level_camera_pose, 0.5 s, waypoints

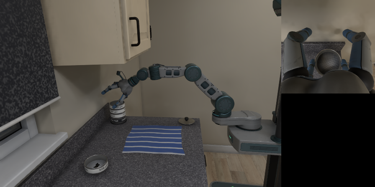R -210 396 1264, -81 56 19, 55 58 60, 137, tips 0 -75 160, 69 0 161, 0 81 159, -80 0 159. Base. Camera 572, -2 29 96, 100 6 0
R447599566419556519555558560137t500500500i500500500m500500500r500500500 B500500500

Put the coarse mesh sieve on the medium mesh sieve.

R447599566420556520555558560160t500482498i523500497m500514498r486500499
